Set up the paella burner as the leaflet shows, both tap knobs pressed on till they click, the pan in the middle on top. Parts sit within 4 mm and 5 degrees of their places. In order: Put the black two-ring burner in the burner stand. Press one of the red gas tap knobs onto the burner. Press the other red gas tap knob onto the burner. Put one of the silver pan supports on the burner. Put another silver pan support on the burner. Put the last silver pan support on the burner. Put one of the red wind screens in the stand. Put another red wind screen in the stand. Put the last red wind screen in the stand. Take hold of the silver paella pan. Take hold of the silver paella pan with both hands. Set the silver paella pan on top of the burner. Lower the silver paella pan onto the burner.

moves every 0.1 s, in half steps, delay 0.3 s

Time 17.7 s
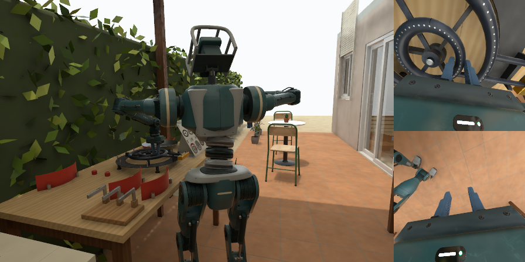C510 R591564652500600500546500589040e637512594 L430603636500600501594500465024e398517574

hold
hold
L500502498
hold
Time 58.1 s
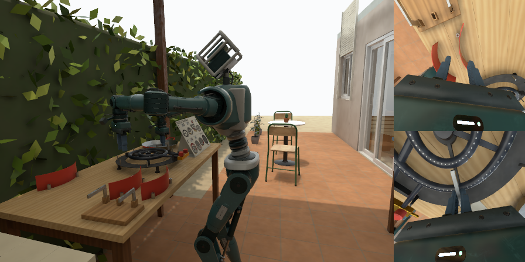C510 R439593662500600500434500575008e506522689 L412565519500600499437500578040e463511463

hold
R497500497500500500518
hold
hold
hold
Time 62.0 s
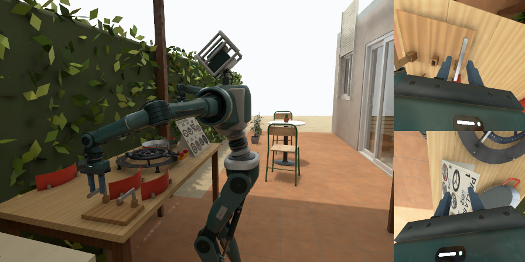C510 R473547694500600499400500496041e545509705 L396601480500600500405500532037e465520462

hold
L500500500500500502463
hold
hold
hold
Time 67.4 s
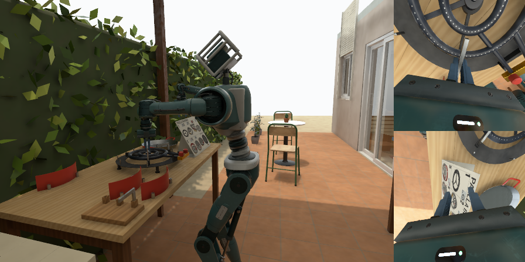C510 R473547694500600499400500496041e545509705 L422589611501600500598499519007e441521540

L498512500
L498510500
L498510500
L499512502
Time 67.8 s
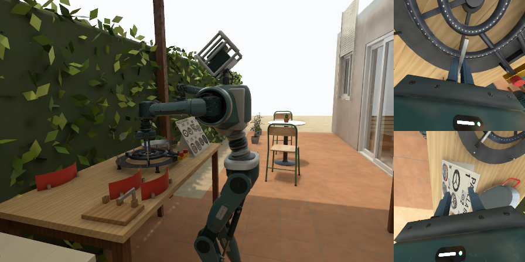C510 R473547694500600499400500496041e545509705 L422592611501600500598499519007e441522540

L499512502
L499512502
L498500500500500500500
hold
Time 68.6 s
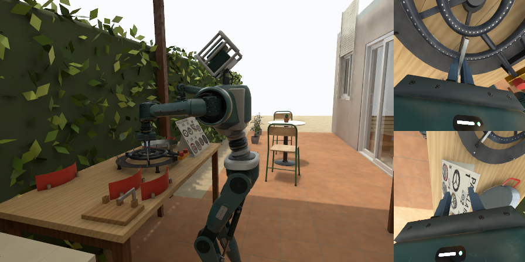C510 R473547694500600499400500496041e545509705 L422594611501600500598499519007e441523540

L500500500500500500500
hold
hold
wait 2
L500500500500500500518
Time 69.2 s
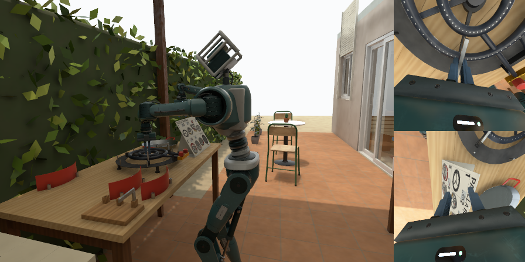C510 R473547694500600499400500496041e545509705 L422594611501600500598499519007e441523539

hold
hold
hold
hold
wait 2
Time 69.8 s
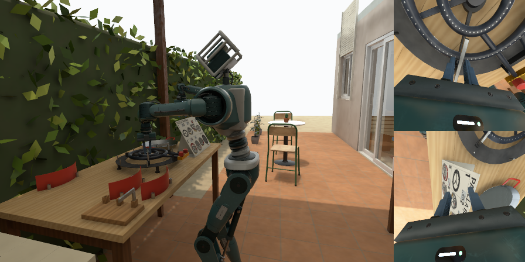C510 R473547694500600499400500496041e545509705 L422594611501600500598499519025e441523539

hold
R493500465500478500500 L500474500500502502500
R487502425500456500500 L498446492500504502503
R482518393500438500500 L493426454500510500500
R481534381500430500500 L490430412500518500510
R479546373500426500500e436500485 L487440384500524500500
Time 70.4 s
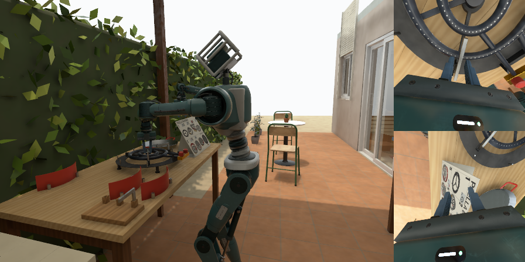C510 R472547686500600499402500480041e542508705 L422588610500600501598500518028e440520538

R479548373500426500500 L486456371500526498513
R478552378500428500500 L487468367500528498500
R478552380500428500500 L487474367500528498513
R480554377498428500500 L487478365498528500500
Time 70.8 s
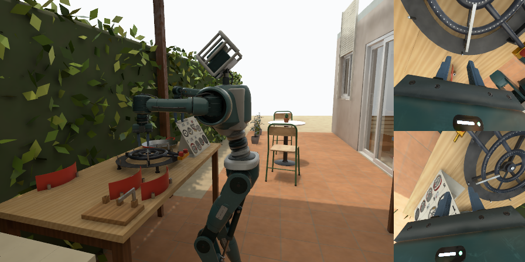C510 R467555661500600500425500434041e529509701 L419576589500600501600500503047e439513516

R479554375498428500500e408514447 L486480363498528500511
R480554377498428500500 L485482366498528499500
R480552377500428500500 L485482366500528498500
R478554380500428500500 L487484367500528498500
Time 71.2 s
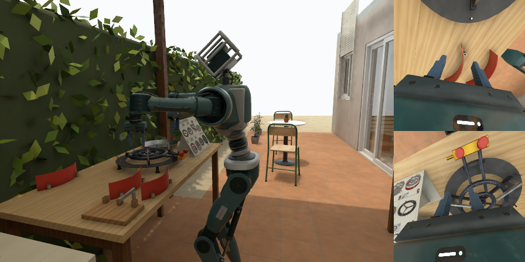C510 R463567635500600500468500405041e510512692 L416571561499600501598501482069e445511490

R478552380498430500500 L488482369500528500500e560498419
R482546393498436500500 L487484384498526500500
R484538413499448502500 L490486402498520500500
R489522449499470502500 L494492442498512500500
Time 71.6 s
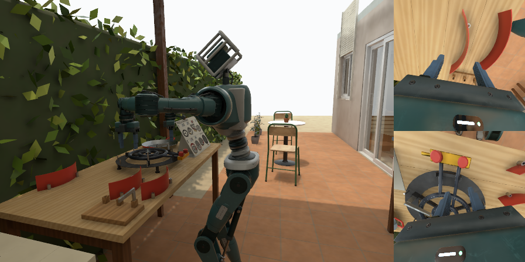C510 R458578610501600501521501402041e491518675 L413567533499600501593501463069e457512470

R496508483 L497498480500504500500
hold
R500500502500500500500
hold
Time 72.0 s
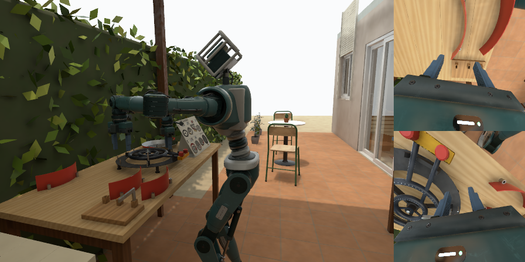C510 R456583597500600500544501410041e485521665 L412565519499600500589501453069e463513463

hold
B502503505
B505507515
B508513526
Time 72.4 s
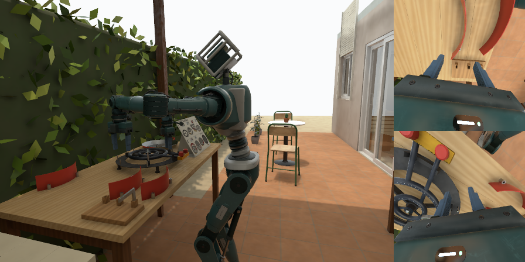C510 R456583597500600501545501410041e485521665 L412565519499600500589501454069e463513464

B511518537
B514524547
B516528555
B518531562
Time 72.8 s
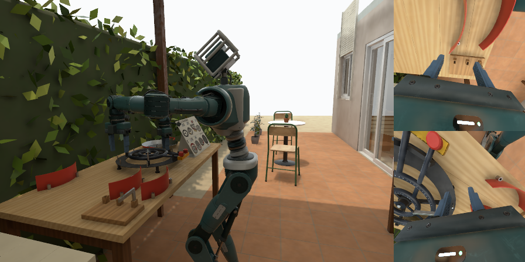C510 R450583588500600500550500414041e474521657 L411565507499600500592501460069e466513455

B519535569
B521537573
B521539576
B522539578
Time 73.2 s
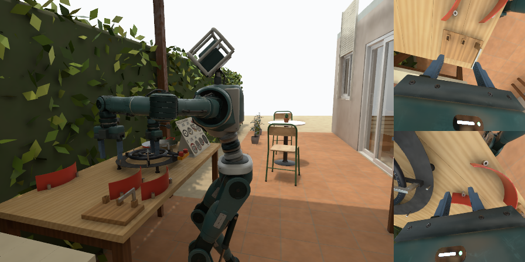C510 R437583560500600500565500424041e449521633 L414565474499600500597501477069e477513432

B521539578
B521538576
B521537573
B520534567
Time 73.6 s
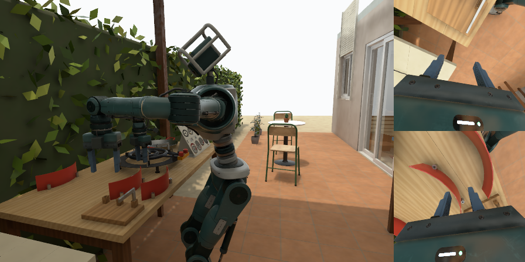C510 R429583523500600500580500440041e424521596 L425565433499600500600501499069e497513407

B518531562
B515527554
B513523546
B510518536
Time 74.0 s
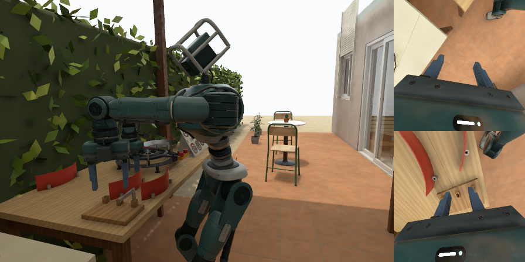C510 R428583488500600501591501458041e409521559 L443565400499600500598501519069e518513389

B508512525
B504506513
hold
hold
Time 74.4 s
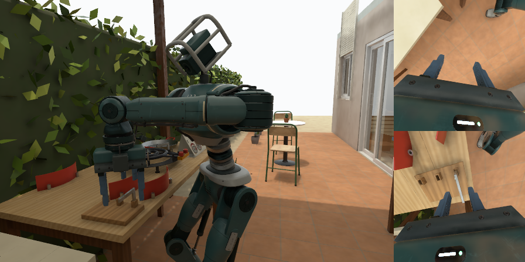C510 R432583470499600501595501468041e405521538 L456565383499600500595501530069e532513381

hold
hold
hold
R497520511500500500497
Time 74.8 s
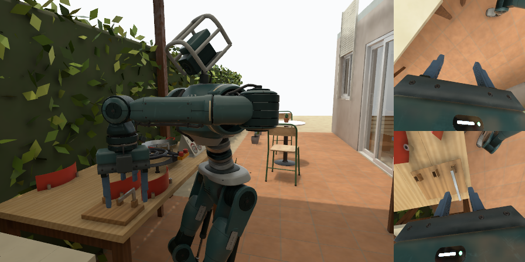C510 R432583469500600500595501469041e404521537 L457565383499600499595501531069e533513380

R493542522500500500495
R492560527
R495564520
R497558511
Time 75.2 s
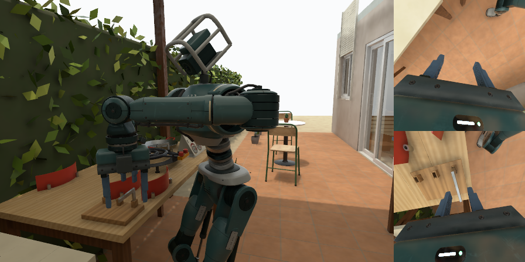C510 R431587471500600500595501469036e404523539 L457565382499600499595501531069e533513380

R499544502
R500524500
hold
R500500500
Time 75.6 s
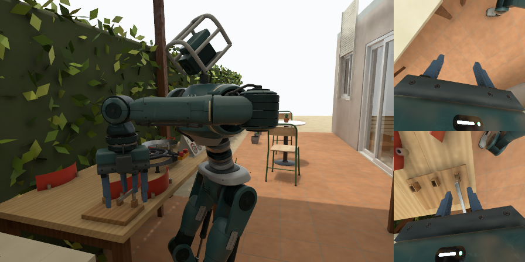C510 R430599474500600500595501469036e404529541 L457565382499600499595501531069e533513380

hold
R498500500500500500464
hold
R500500500
hold
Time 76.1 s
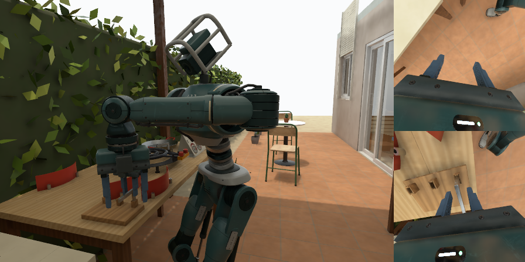C510 R431600474500600500595501469035e404529541 L457565382499600499595501531069e533513380

hold
hold
hold
hold
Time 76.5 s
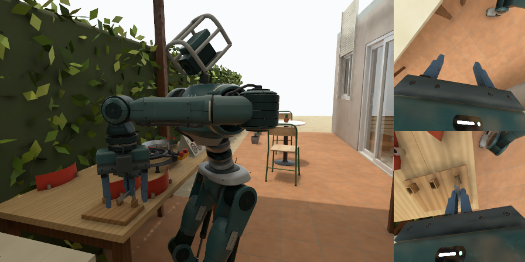C510 R430600474500600500595500469008e404529541 L457565382499600499595501531069e533513380

R500480500
R499458502500502500500
R491434513500510500500
R478424528500522500500
R455432561500544500500
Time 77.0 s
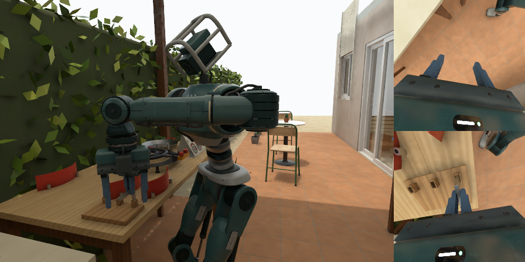C510 R430596474500600500595500468008e404527542 L457565382499600499595501531069e533513380

R438450590500566500500
R428464609500578500500
R431474612502580500500
R434478615502580500500
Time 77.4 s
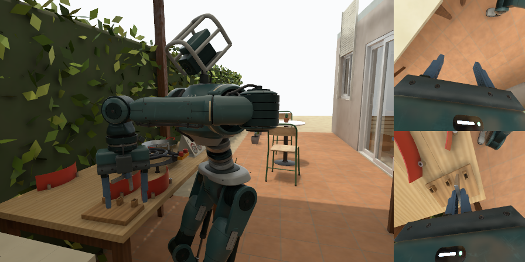C510 R422582486499600500581500441008e401520557 L457565382499600500595501531069e533513380

R437480617500582500500
R439484620500584500500e544488625
R442486624502584500500e552488617
R449486624502584500500
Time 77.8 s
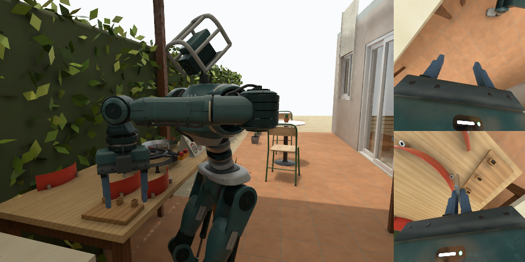C510 R408577510500600500535500406008e405518584 L457565382499600500595501531069e533513380

R453486623502584500500
R455486627500586500500
R460488628502586500500
R464490629502588500500
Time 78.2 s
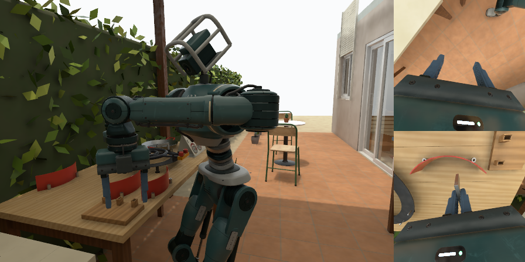C510 R398575536500600500473500404008e417517608 L457565382499600500595501531069e533513380

R468490628502590501500
R472490629502592501500
R476492628502592500500
R480492625500592500500
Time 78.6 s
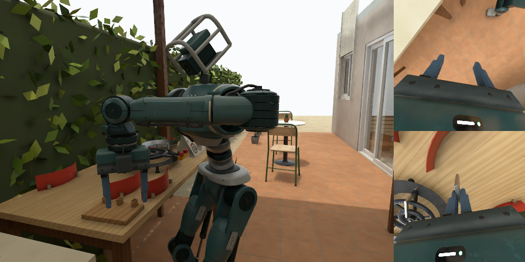C510 R390572563500600499420500439008e434518624 L457565382499600500595501531069e533513380

R483494622500592500500
R485494621502594500500
R486494619502594500500e541508516 Le500500498
R487498613502592500500
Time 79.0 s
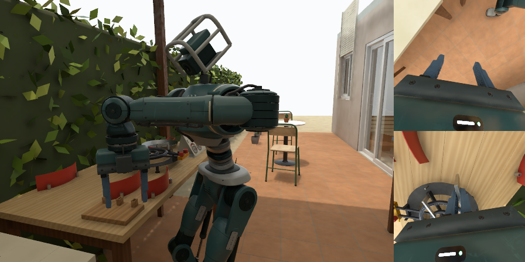C510 R386571590500600499400500503008e448518631 L457565382499600500595501531069e533513380

R486500611502592501500
R490502610502592500500
R490502608500592500500
R491508605502592500500
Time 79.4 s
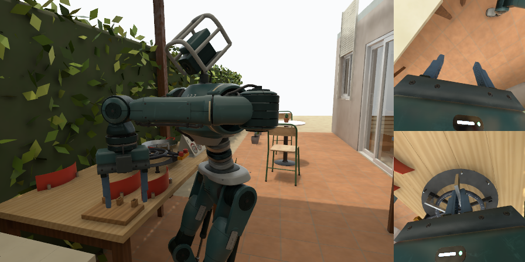C510 R384571614500600499425501566008e455519634 L457565382499600499595501531069e533513380

R491514603502590500500e495504497
R488524602502590500500e486506495
R487536598502586500500
R490548575502566501500
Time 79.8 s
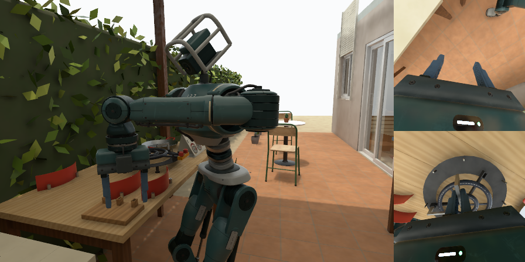C510 R382572637500600499482501598008e456519634 L457565382499600499595501531069e533513380

R493552547502540501500
R497536519502518500500
hold
R500500498
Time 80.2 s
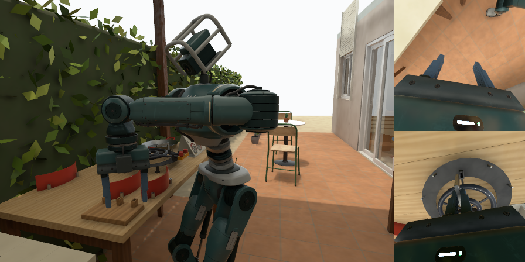C510 R381582653500600499530501595008e452519633 L457565383499600499595501531069e533513380

hold
hold
hold
hold
R502500500
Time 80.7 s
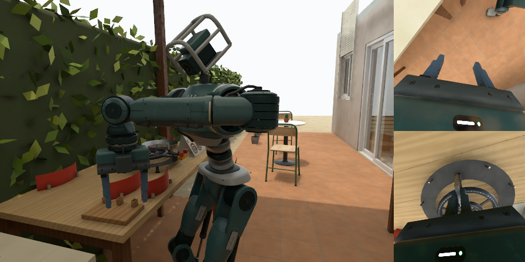C510 R380584654500600500533500595008e451519633 L457565382499600499595501531069e533513380

R506502499
R510506498
R510506498
R510504498
R510504498
R506508499
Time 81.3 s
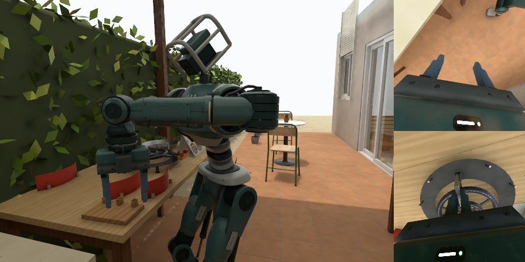C510 R382585654500600500532500595008e452519633 L457565382499600499595501531069e532513380

R502510500
R500510500
R500510500
R500512500
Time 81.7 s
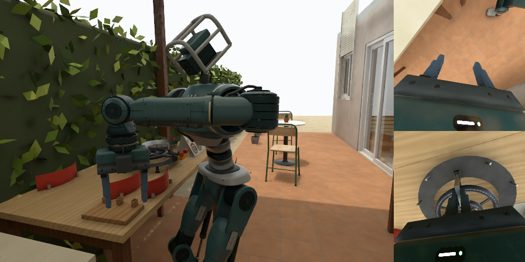C510 R383586653500600500532500595008e454519634 L457565382499600499595501531069e533513380

R500512502
R500510502
R500510502
R500512500
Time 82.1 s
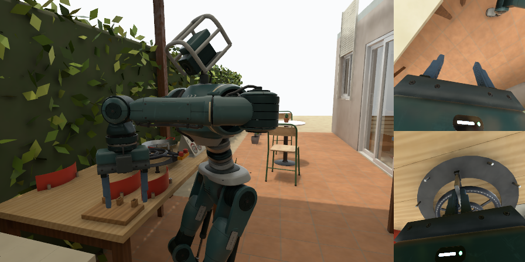C510 R383589653500600500532500595008e453519634 L457565382499600499595501531069e533513380

R500512500
R500510500
R500510500
R500512502
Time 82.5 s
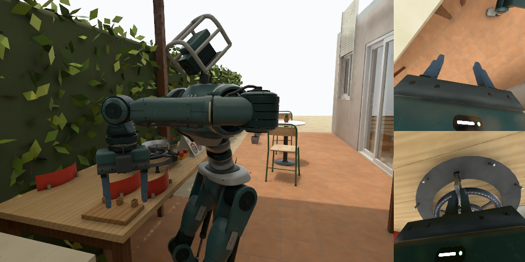C510 R383591653500600500532500595008e452519633 L457565382499600499595501531069e533513380

R500510502
R500510500
R500512500
R500500500
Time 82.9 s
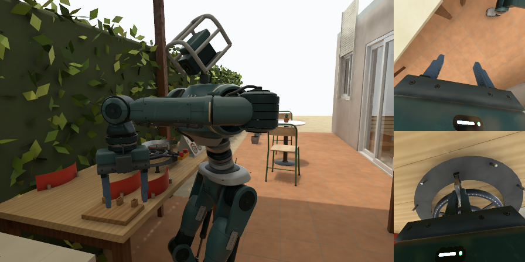C510 R383593653500600499532500595008e452519633 L457565382499600499595501531069e533513380

R500500502
hold
hold
hold
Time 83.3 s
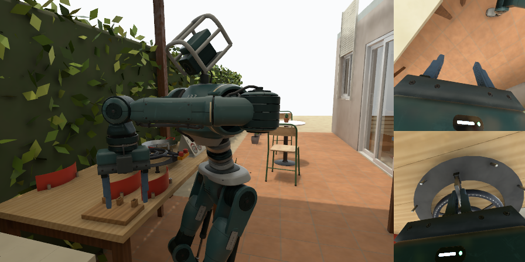C510 R383593653500600500532500595008e452519633 L457565382499600499595501531069e533513380

hold
R500502502500500500518
hold
R500500500
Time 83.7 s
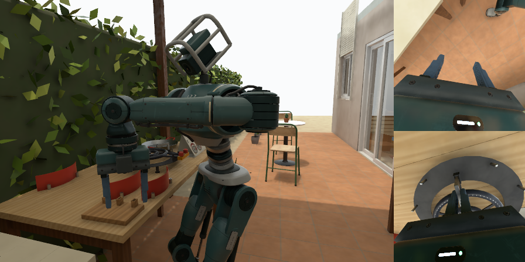C510 R383593653500600500532500595008e452519633 L457565382499600499595501531069e533513380

hold
hold
hold
R500452500500502500540
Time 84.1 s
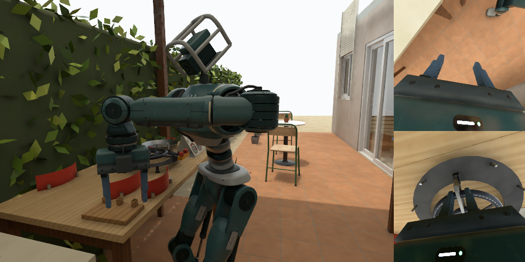C510 R383594653500600500532500595026e452519633 L457565382499600499595501531069e532513380

R500412500500502500540
R502428500500500500540
R502474500500500500533
hold
hold
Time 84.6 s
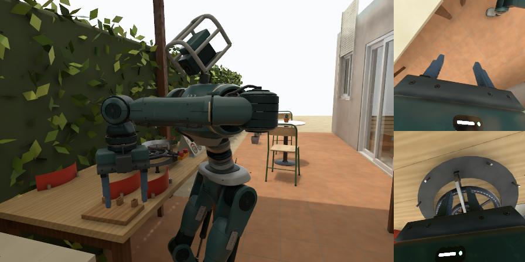C510 R383582653500600500533500594041e454519634 L457565382499600499595501531069e532513380

R500500500
hold
hold
B500500503
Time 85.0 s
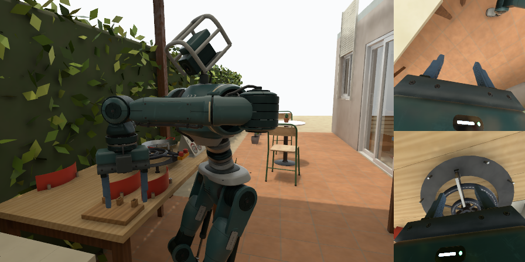C510 R383581653500600500533500594070e455519634 L457565382499600499595501531069e532513380

B499499511
B497498523
B496496536
B495495548
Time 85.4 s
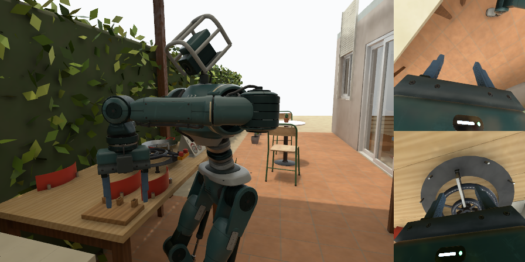C510 R382581652500600500532500595070e453519633 L458565382499600499595501532069e534513380

B494494558
B493493566
B493492572
B492492578
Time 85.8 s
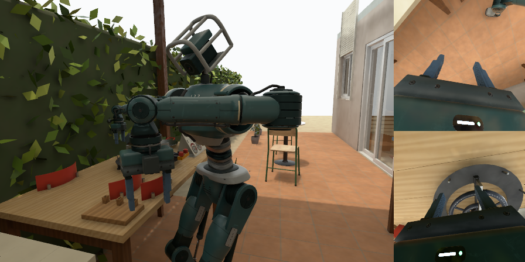C510 R365581636500600500519500598070e439519627 L477565378499600499590501544069e553513387

B492492580
B492492580
B492492577
B493492573
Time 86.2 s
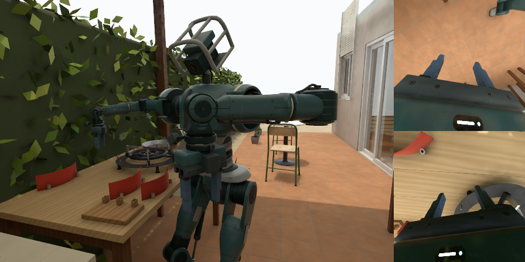C510 R344581604500600500497500600070e417519612 L509565378499600499578501563069e581513403

B493493567
B494494559
B495495550
B496496539
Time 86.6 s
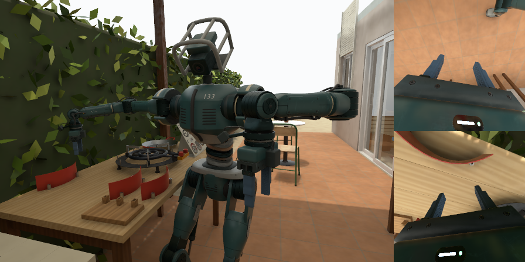C510 R330581570500600500476500597070e400519593 L540565384499600499563501578069e605513424

B497497527
B499499514
hold
hold
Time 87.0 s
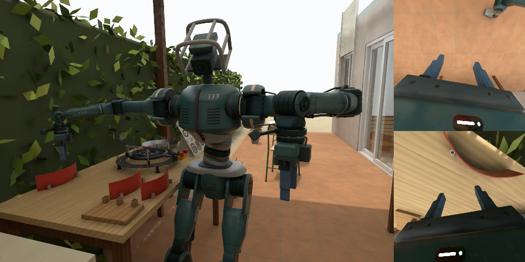C510 R325581550500600500464500593070e392519581 L556565390500600499553501585069e616513438

hold
hold
hold
R499500502500496500500
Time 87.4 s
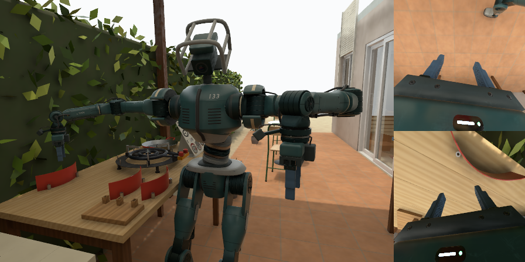C510 R325581548500600500464500593070e392519580 L557565390500600499552501585069e616513438

R492504518500478500500
R484508535500458500500
R476514553500436500500
R469516566500420500500
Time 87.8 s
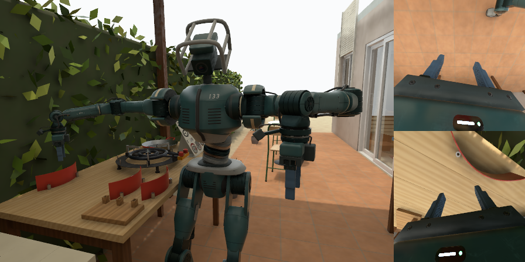C510 R324581550500600500458500591070e392518580 L557565390500600499552501585069e616513438

R467516572498412500500
R468516570499412502500
R474512560500424502500
R479508547500442502500
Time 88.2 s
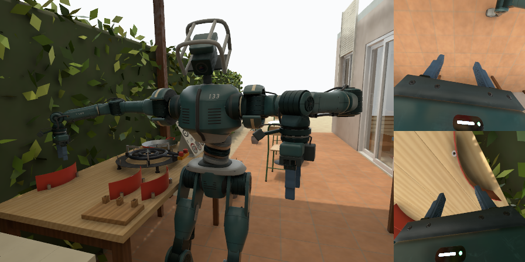C510 R319584563501600500418501557070e390518578 L557565391500600499552501585069e616513438

R488504526500466502500
R494502510
hold
hold
